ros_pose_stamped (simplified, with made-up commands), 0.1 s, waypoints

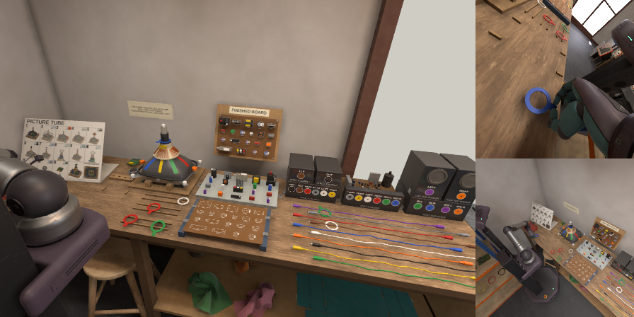R 329 375 22, 0 1 -100, -17 -99 -1, 3, tips 18 33 106, 19 58 108, 6 45 63, -10 43 56, -22 41 51. Base. Camera -330 -552 708, 87 16 -46, 20 -98 3
pose: {position: {x: 0.3287, y: 0.3746, z: 0.0223}, orientation: {x: -0.996, y: 0.084, z: 0.000, w: 0.003}}
gripper: {position: 0.0029}
thumb: {thumb_x: 0.0175, thumb_y: 0.0334, thumb_z: 0.1065}
index: {index_x: 0.0188, index_y: 0.0580, index_z: 0.1079}
middle: {middle_x: 0.0064, middle_y: 0.0446, middle_z: 0.0631}
ring: {ring_x: -0.0101, ring_y: 0.0428, ring_z: 0.0556}
little: {little_x: -0.0218, little_y: 0.0413, little_z: 0.0509}
base: {forward: 0.0000, left: 0.0000, turn_left: 0.000}

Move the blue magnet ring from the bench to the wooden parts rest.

pose: {position: {x: 0.3566, y: 0.3080, z: 0.0307}, orientation: {x: -0.995, y: 0.096, z: 0.000, w: -0.001}}
gripper: {position: 0.0000}
thumb: {thumb_x: 0.0179, thumb_y: 0.0393, thumb_z: 0.1033}
index: {index_x: 0.0198, index_y: 0.0522, index_z: 0.1054}
middle: {middle_x: 0.0064, middle_y: 0.0447, middle_z: 0.0630}
ring: {ring_x: -0.0102, ring_y: 0.0434, ring_z: 0.0554}
little: {little_x: -0.0213, little_y: 0.0413, little_z: 0.0508}
base: {forward: -0.0002, left: -0.0001, turn_left: 0.000}
